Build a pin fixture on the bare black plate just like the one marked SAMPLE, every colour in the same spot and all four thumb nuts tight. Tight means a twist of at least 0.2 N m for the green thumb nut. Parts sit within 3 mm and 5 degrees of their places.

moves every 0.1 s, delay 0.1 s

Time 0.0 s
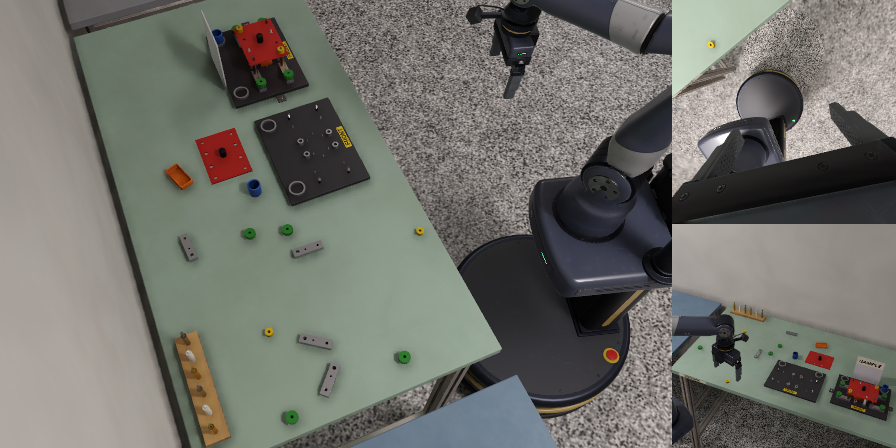C560 R590748487501600499489501599110e656676435

hold
R500497500
R500491500e500491500
R500483500e500482500
R500477500e500478500
R500475500e500479500
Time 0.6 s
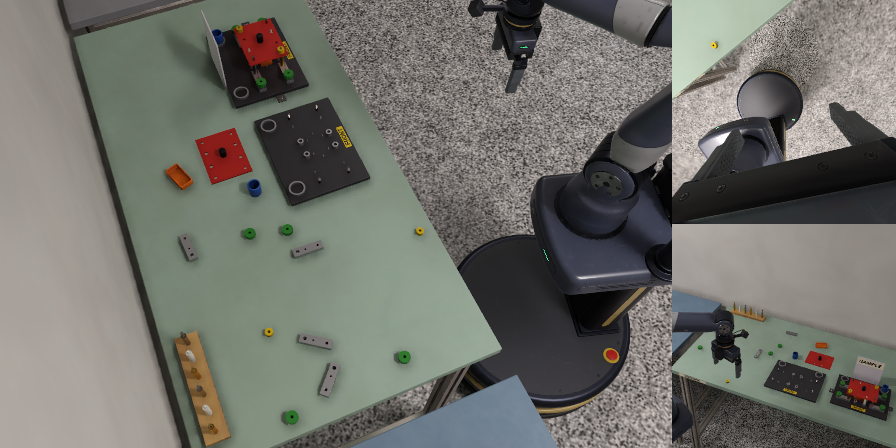C560 R590741486501600499489501599110e656670435

R500477500e500479500
R500479501e500479500
R500479501e500479500
R500481500e500479500
R500488500e499482501
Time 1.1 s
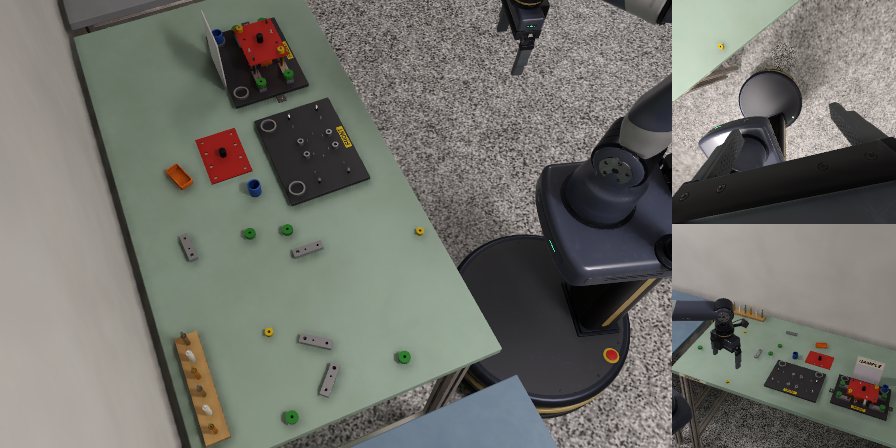C560 R590730487501600499489501599110e656661435

hold
hold
R500500500
hold
hold
B502500499
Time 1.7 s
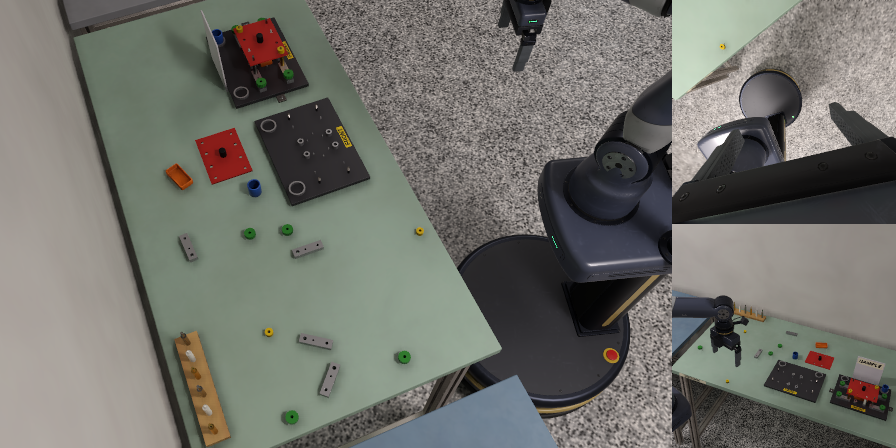C560 R590728487501600499489501599110e656656435

B509498496
B520495492
B531492488
B540490484
B547489480
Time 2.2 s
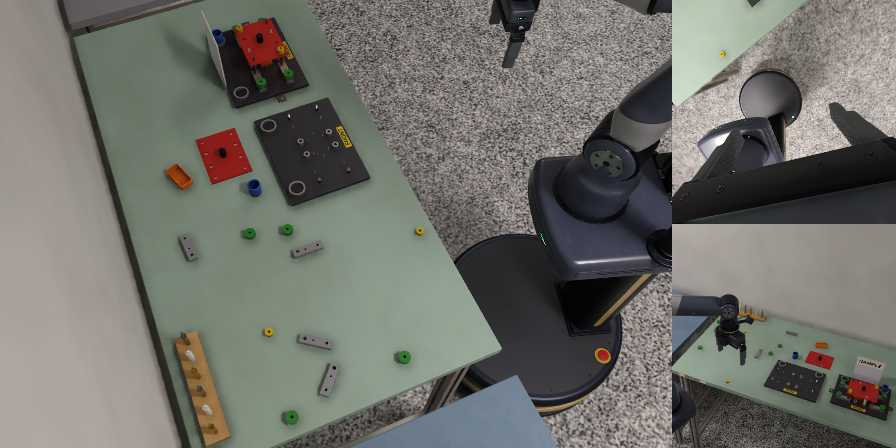C560 R584728489500600499492501600110e648656436

B554487478
B559485476
B562484474
B564484473
B563484474
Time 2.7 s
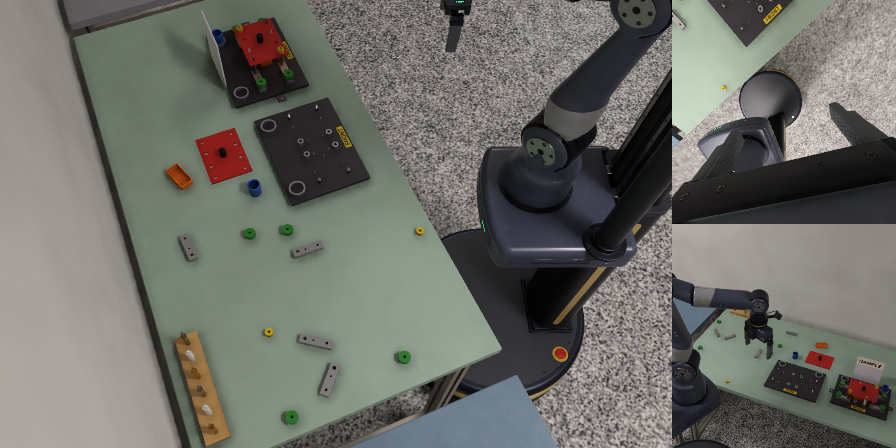C560 R554728503500600499501501600110e609656444

B560485476
B556486477
B548488480
B540490484
B532493487
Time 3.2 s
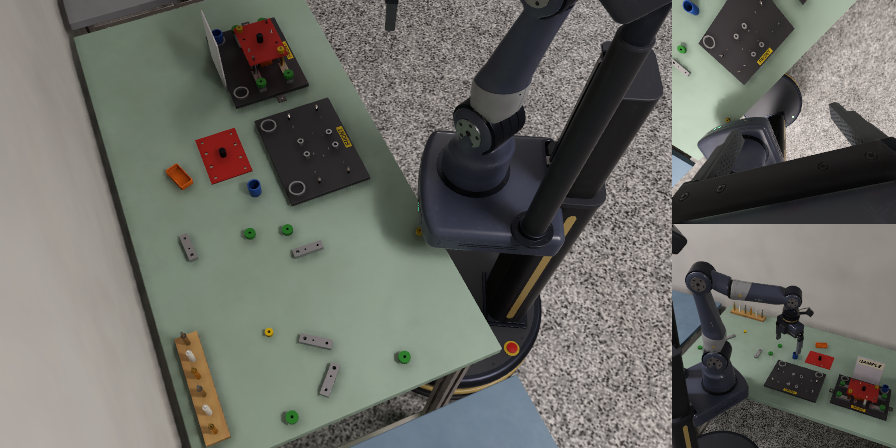C560 R530728516501600499509501600110e585656452

B521495491
B510497496
hold
hold
hold
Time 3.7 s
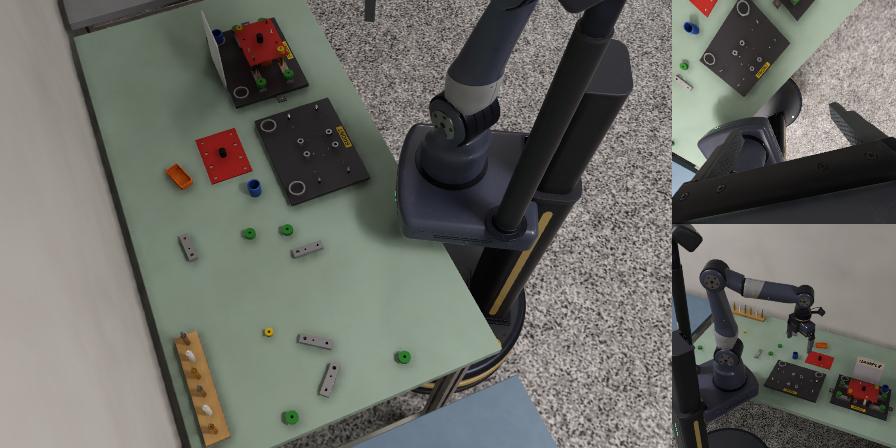C560 R523728521501600499512501599110e575656456

hold
R495513486500498500494
R489526472500496500488
R487531466500495500500
R487532466500495501494
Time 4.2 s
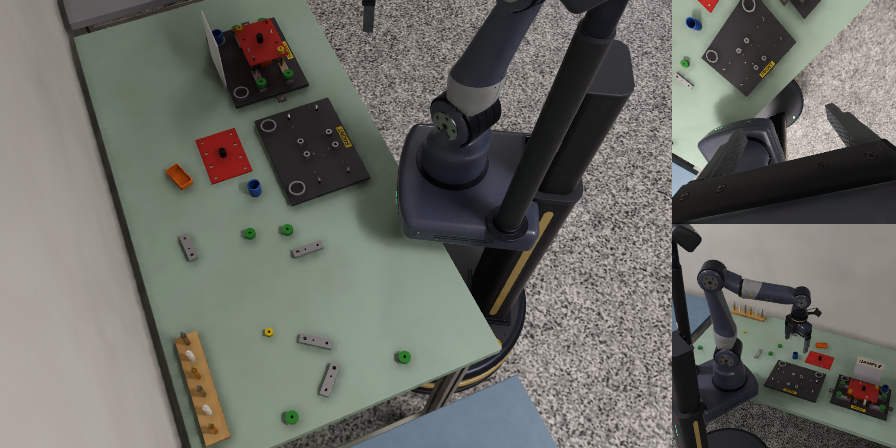C560 R520735513501600500508500600098e578656454

R487533465500495501500
R486533465500495500494
R486533465499494500500
R487533465499494501494
R487532465499495501500
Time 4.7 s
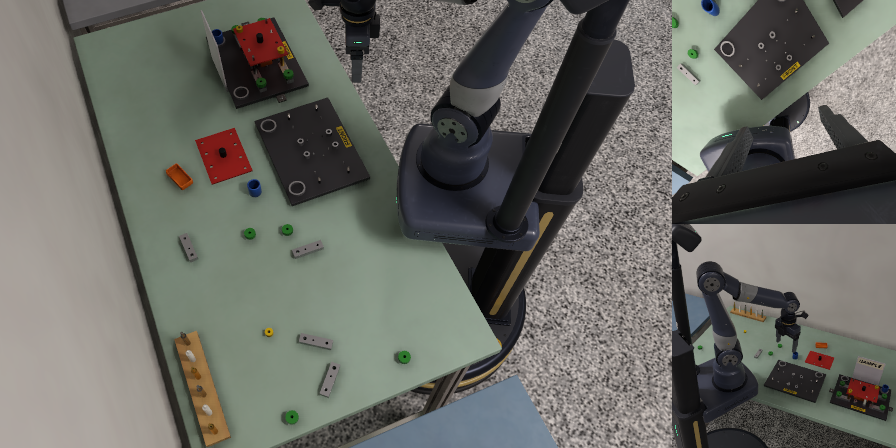C560 R514752495501600500499500600086e580656457

R486532465499495501495
R485533464500495501500
R486533464500495501493
R486533465499495500500
R486533465499495500495
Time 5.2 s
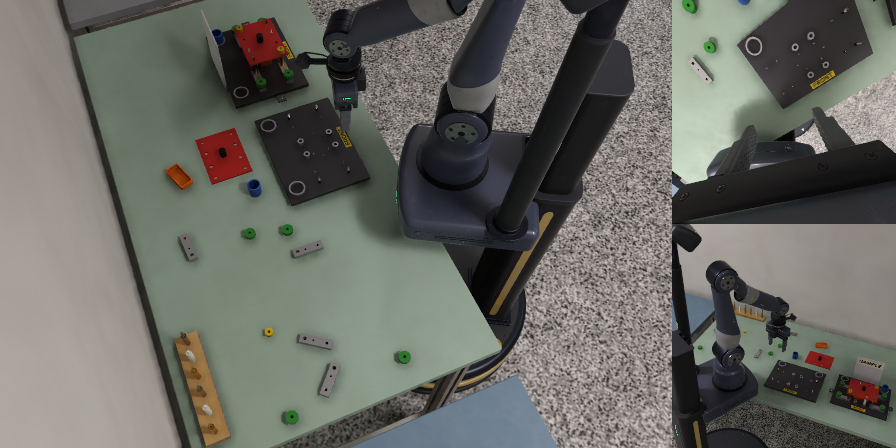C560 R507770475500600501489499599068e570656463

R485533464499494501500
R486533464499494501493
R486533464499495500500
R486532465499495500495
R485533464499495501500
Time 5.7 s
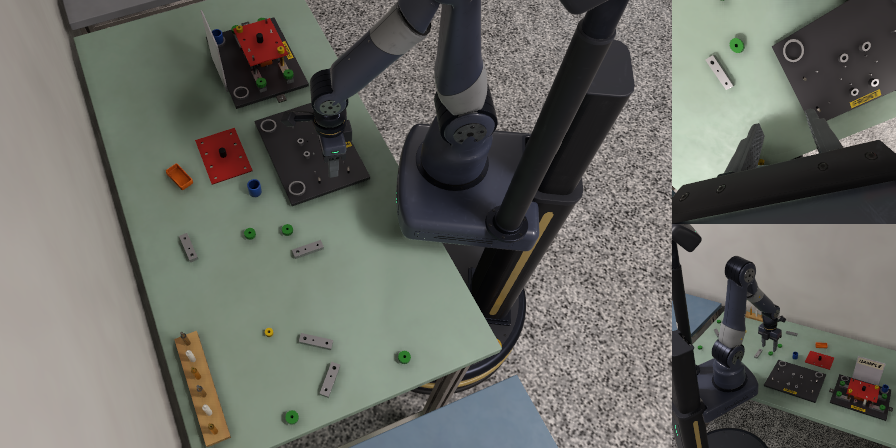C560 R500788456501600501479500598056e547659460

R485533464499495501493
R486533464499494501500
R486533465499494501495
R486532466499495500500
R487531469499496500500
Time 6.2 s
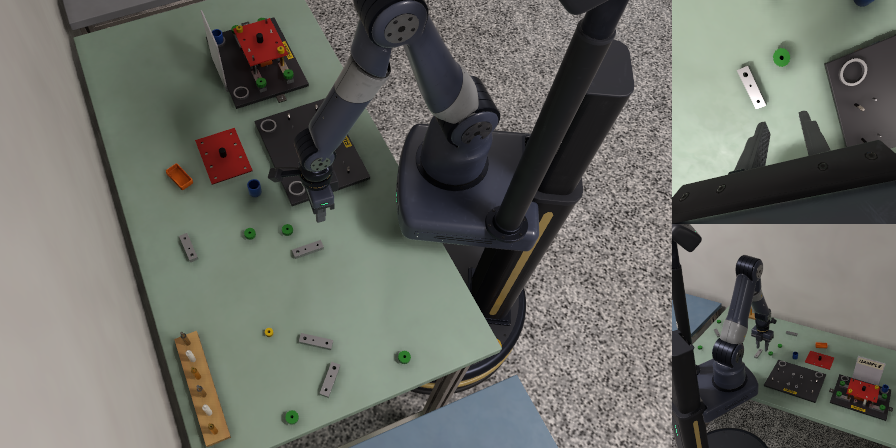C560 R493807436500600500469500595038e524669447

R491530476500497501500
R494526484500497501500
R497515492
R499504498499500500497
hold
